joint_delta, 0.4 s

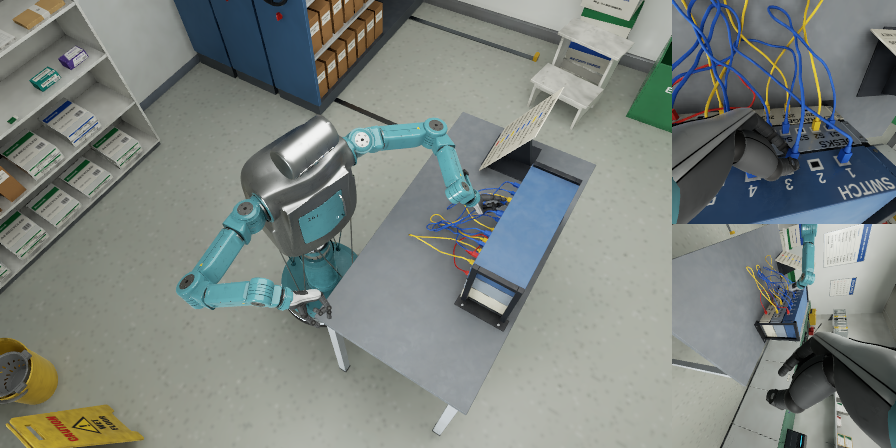R joints 100 70 -63 108 108 -64 -62, 514 -270 1190, 65 0 -76, 1 100 1, 14, tips 15 26 124, 15 68 126, 6 44 74. L joints 64 69 -60 105 31 -88 -84, 524 548 1012, 51 86 -9, -5 14 99, 0, tips 17 -37 125, 17 -59 126, 6 -45 63. Torso joints 299. Base. Camera 990 -452 2526, -45 27 -85, 62 78 -9

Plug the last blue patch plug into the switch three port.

R500500500499500500500500t500500500i500500500m500500500 L498501500500499503501499t501476489i504526488m500500500 B500500500
